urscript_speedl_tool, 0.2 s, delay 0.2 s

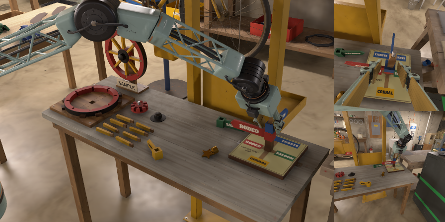R 334 832 1240, 35 83 44, 79 0 -62, 54. Base. Camera 970, -3 52 85, 100 5 0

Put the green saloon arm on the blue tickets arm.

speedl(in_tool([-0.017, 0.000, -0.045, 0.00, 0.00, 0.00]), a=5)
rq_move(174)
set_base([0.000, 0.000, 0.00])
